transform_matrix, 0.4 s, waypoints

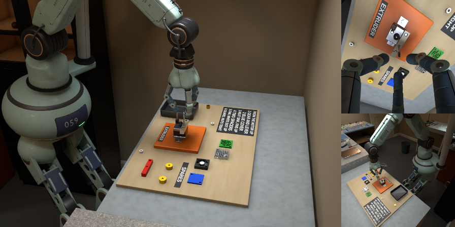R 487 121 146, 0 0 -100, 92 40 0, 34, tips 0 -26 147, 21 12 147, -21 12 147. Base. Camera 1110 -698 717, -56 67 -49, 78 63 -3
matrix: -0.402 0.915 -0.001 0.487 0.915 0.402 0.002 0.121 0.002 0.000 -1.000 0.146; gripper: 0.034; thumb: 0.000 -0.026 0.147; index: 0.021 0.012 0.147; middle: -0.021 0.012 0.147
base: 0.000 0.000 0.000

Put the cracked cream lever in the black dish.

matrix: -0.402 0.916 0.009 0.487 0.916 0.402 -0.001 0.122 -0.004 0.008 -1.000 0.081; gripper: 0.036; index: 0.023 0.013 0.147; middle: -0.023 0.013 0.147
